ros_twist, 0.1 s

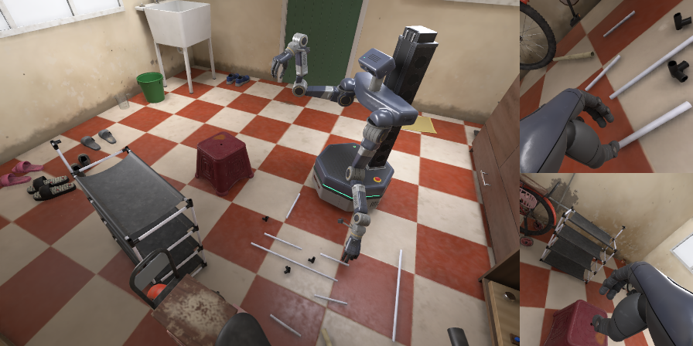R 539 -198 807, 26 14 -96, 82 48 30, 32, tips 15 23 124, 23 70 126, 6 70 125, -10 40 66, -21 39 59. L 262 589 81, 2 3 -100, -56 -83 -3, 28, tips 15 -25 124, 24 -68 125, 6 -68 125, -10 -40 66, -22 -39 59. Base. Camera 859 1273 1392, -11 -73 -67, -99 14 1

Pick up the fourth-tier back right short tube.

right_twist: {linear: {x: 0.000, y: 0.000, z: 0.000}, angular: {x: 0.00, y: 0.00, z: 0.00}}
right_gripper: {position: 0.032}
right_thumb: {thumb_x: 0.000, thumb_y: 0.000, thumb_z: 0.000}
right_index: {index_x: 0.000, index_y: 0.000, index_z: 0.000}
right_middle: {middle_x: 0.000, middle_y: 0.000, middle_z: 0.000}
right_ring: {ring_x: 0.000, ring_y: 0.000, ring_z: 0.000}
right_little: {little_x: 0.000, little_y: 0.000, little_z: 0.000}
left_twist: {linear: {x: 0.006, y: 0.000, z: -0.139}, angular: {x: 0.00, y: 0.00, z: 0.00}}
left_gripper: {position: 0.028}
left_thumb: {thumb_x: 0.000, thumb_y: 0.000, thumb_z: 0.000}
left_index: {index_x: 0.000, index_y: 0.000, index_z: 0.000}
left_middle: {middle_x: 0.000, middle_y: 0.000, middle_z: 0.000}
left_ring: {ring_x: 0.000, ring_y: 0.000, ring_z: 0.000}
left_little: {little_x: 0.000, little_y: 0.000, little_z: 0.000}
cmd_vel: {linear: {x: 0.000, y: 0.000}, angular: {z: 0.00}}
